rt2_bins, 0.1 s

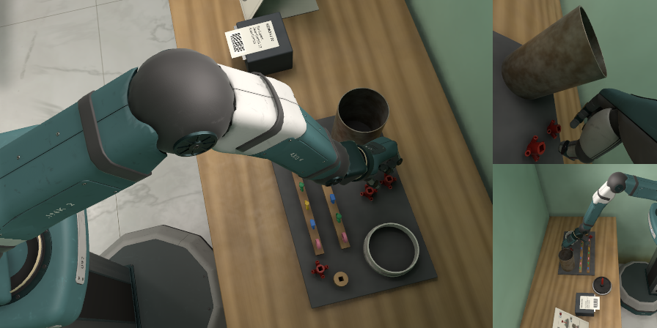R 687 58 79, 25 -31 -92, 84 54 4, 14, tips 15 26 125, 15 68 125, 6 44 74. Base. Camera 418 -187 945, 1 36 -93, 97 -22 -8

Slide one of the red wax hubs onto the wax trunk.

0 132 129 124 126 128 130 219 128 128 128 128 128 128 128 128 128 128 128 128
